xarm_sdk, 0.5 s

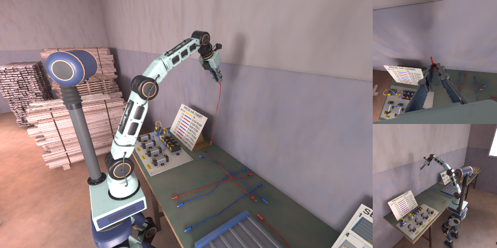R 664 106 614, 61 21 -76, 33 -94 0, 12. Base. Camera -15 -695 818, 45 78 -43, 86 -50 -2
arm.set_servo_cartesian([664.1, 106.1, 613.7, 179.7, -40.6, 19.7])
arm.set_gripper_position(76)
base.move(0.0, 0.0, 0.0)

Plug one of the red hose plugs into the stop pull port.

arm.set_servo_cartesian([664.1, 106.1, 613.9, 179.7, -40.7, 19.6])
arm.set_gripper_position(3)
base.move(0.0, -0.2, 0.0)
